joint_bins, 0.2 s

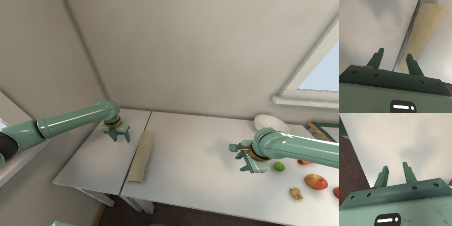R joints 89 61 -110 121 88 -80 -10, 403 -272 157, 14 0 -99, 98 17 14, 39. L joints 64 56 -73 101 102 -101 77, 454 313 149, 0 0 -100, 6 -100 0, 62. Torso joints 371. Base. Head 8 42. Camera 138 12 659, 74 10 -67, 14 -99 0

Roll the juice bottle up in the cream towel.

131 133 128 137 128 124 132 175 128 144 131 150 129 130 128 197 128 128 128 128 128 128
